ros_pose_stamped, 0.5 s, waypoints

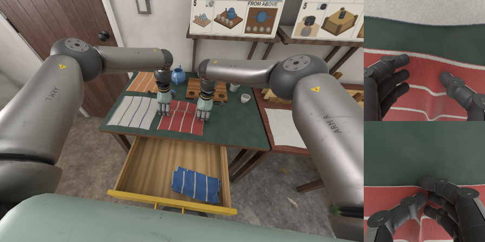R 633 -44 798, -2 0 -100, -100 5 2, 1, tips 0 -6 142, 23 3 143, 0 13 146, -23 4 144. L 642 167 814, -2 1 -100, 100 -5 -3, 41, tips 0 30 145, 23 -29 146, 0 -29 146, -23 -29 147. Base. Camera 130 10 1374, 62 8 -78, 13 -99 0
right_pose: {position: {x: 0.6326, y: -0.0441, z: 0.7978}, orientation: {x: 0.689, y: -0.724, z: -0.007, w: 0.008}}
right_gripper: {position: 0.0009}
right_thumb: {thumb_x: 0.0000, thumb_y: -0.0060, thumb_z: 0.1419}
right_index: {index_x: 0.0230, index_y: 0.0033, index_z: 0.1434}
right_middle: {middle_x: 0.0000, middle_y: 0.0126, middle_z: 0.1463}
right_ring: {ring_x: -0.0230, ring_y: 0.0044, ring_z: 0.1439}
left_pose: {position: {x: 0.6424, y: 0.1668, z: 0.8137}, orientation: {x: -0.724, y: -0.690, z: 0.007, w: 0.011}}
left_gripper: {position: 0.0414}
left_thumb: {thumb_x: 0.0000, thumb_y: 0.0304, thumb_z: 0.1447}
left_index: {index_x: 0.0230, index_y: -0.0287, index_z: 0.1465}
left_middle: {middle_x: 0.0000, middle_y: -0.0287, middle_z: 0.1464}
left_ring: {ring_x: -0.0230, ring_y: -0.0286, ring_z: 0.1466}
base: {forward: 0.0000, left: 0.0000, turn_left: 0.000}

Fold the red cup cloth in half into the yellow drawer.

right_pose: {position: {x: 0.6326, y: -0.0437, z: 0.7939}, orientation: {x: 0.690, y: -0.724, z: -0.006, w: 0.008}}
right_gripper: {position: 0.0001}
right_thumb: {thumb_x: 0.0000, thumb_y: 0.0019, thumb_z: 0.1379}
right_index: {index_x: 0.0230, index_y: 0.0033, index_z: 0.1433}
right_middle: {middle_x: 0.0000, middle_y: 0.0035, middle_z: 0.1440}
right_ring: {ring_x: -0.0230, ring_y: 0.0030, ring_z: 0.1434}
left_pose: {position: {x: 0.6438, y: 0.1696, z: 0.8075}, orientation: {x: -0.745, y: -0.667, z: 0.009, w: 0.007}}
left_gripper: {position: 0.0474}
left_thumb: {thumb_x: 0.0000, thumb_y: 0.0334, thumb_z: 0.1447}
left_index: {index_x: 0.0230, index_y: -0.0317, index_z: 0.1465}
left_middle: {middle_x: 0.0000, middle_y: -0.0317, middle_z: 0.1464}
left_ring: {ring_x: -0.0230, ring_y: -0.0316, ring_z: 0.1466}
